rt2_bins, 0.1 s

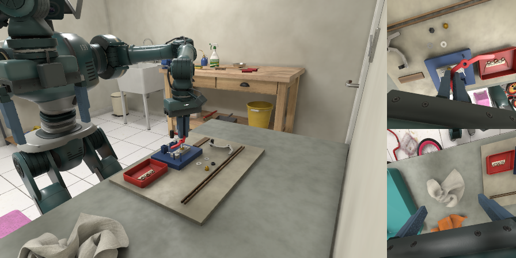R 476 -250 266, 0 0 -100, 0 100 0, 110. L 487 124 114, -5 0 -100, -47 -88 2, 7. Base. Camera 922 -445 413, -53 77 -37, 83 56 -3

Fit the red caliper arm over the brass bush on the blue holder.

0 128 128 128 128 128 128 0 119 139 124 129 124 127 255 128 128 128
